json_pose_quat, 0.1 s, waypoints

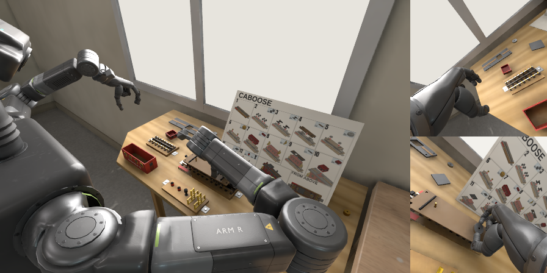R 462 -133 65, 0 2 -100, 100 0 0, 12, tips 17 27 107, 18 65 108, 6 44 65, -10 42 57, -22 41 52. L 441 345 197, 0 0 -100, -100 0 0, 60, tips 15 -9 124, 24 -84 125, 7 -84 126, -10 -40 66, -21 -39 60. Base. Camera 26 -451 586, 62 55 -56, 65 -76 -3
{"right": {"position": [0.462, -0.133, 0.065], "rotation": [0.005, -0.706, -0.708, -0.008], "gripper": 0.012, "thumb": [0.017, 0.027, 0.107], "index": [0.018, 0.065, 0.108], "middle": [0.006, 0.044, 0.065], "ring": [-0.010, 0.042, 0.057], "little": [-0.022, 0.041, 0.052]}, "left": {"position": [0.441, 0.345, 0.197], "rotation": [0.002, 0.708, -0.706, -0.001], "gripper": 0.060, "thumb": [0.015, -0.009, 0.124], "index": [0.024, -0.084, 0.125], "middle": [0.007, -0.084, 0.126], "ring": [-0.010, -0.040, 0.066], "little": [-0.021, -0.039, 0.060]}, "base": [0.000, 0.000, 0.000]}

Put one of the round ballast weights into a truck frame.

{"right": {"position": [0.462, -0.133, 0.063], "rotation": [0.006, -0.706, -0.708, -0.002], "gripper": 0.000, "thumb": [0.017, 0.029, 0.105], "index": [0.018, 0.061, 0.106], "ring": [-0.010, 0.041, 0.058], "little": [-0.021, 0.041, 0.052]}, "left": {"position": [0.441, 0.345, 0.196], "rotation": [-0.001, 0.709, -0.705, -0.003], "middle": [0.006, -0.084, 0.126], "ring": [-0.010, -0.040, 0.065], "little": [-0.021, -0.039, 0.059]}}
